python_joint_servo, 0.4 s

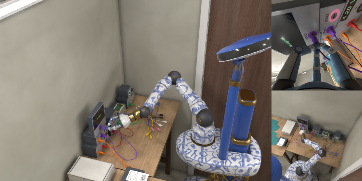R joints 50 61 80 123 22 -39 145, 653 152 1034, 87 38 -31, -48 51 -71, 0, tips 0 -6 145, 6 3 148, -5 2 149. Torso joints 507. Base. Camera 139 1453 2189, 20 -82 -54, -98 -21 -4
arm.servo_j([0.878, 1.067, 1.402, 2.138, 0.392, -0.683, 2.535])
arm.gripper.move(0.000)
arm.move_thumb(0.000, -0.006, 0.145)
arm.move_index(0.006, 0.003, 0.148)
arm.move_middle(-0.005, 0.002, 0.149)
torso.move(0.507)
base.move(0.000, 0.000, 0.000)

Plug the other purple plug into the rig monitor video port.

arm.servo_j([0.678, 1.024, 1.377, 2.142, 0.539, -1.070, 2.620])
arm.move_thumb(0.000, -0.003, 0.144)
arm.move_index(-0.006, -0.004, 0.141)
arm.move_middle(0.009, -0.005, 0.141)
